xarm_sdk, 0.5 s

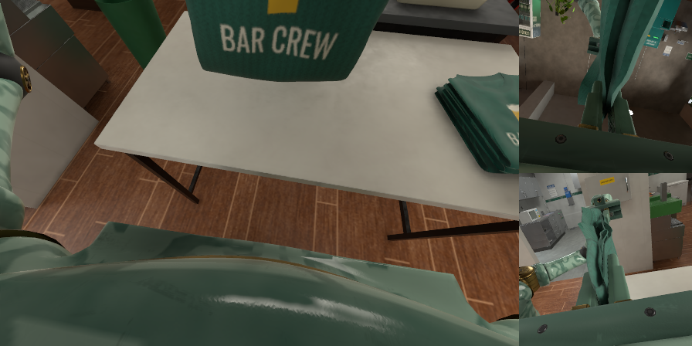R 493 -67 493, 0 100 -5, 100 0 0, 8. L 487 126 498, 0 -100 -3, 100 0 0, 8. Base. Head 8 66. Camera 176 10 435, 40 6 -91, 14 -99 0
right.set_servo_cartesian([492.9, -67.4, 492.5, 175.1, -87.4, 95.1])
right.set_gripper_position(59)
left.set_servo_cartesian([487.3, 126.2, 497.5, 173.9, 88.4, 84.1])
left.set_gripper_position(62)
base.move(0.0, 0.0, 0.0)
head.move(8.1, 65.9)

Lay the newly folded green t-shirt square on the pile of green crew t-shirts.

right.set_servo_cartesian([492.7, -68.9, 492.7, 178.9, -87.5, 91.4])
right.set_gripper_position(38)
left.set_servo_cartesian([487.2, 124.7, 497.9, 180.4, 88.4, 90.7])
left.set_gripper_position(36)
base.move(0.3, -139.2, 1.7)
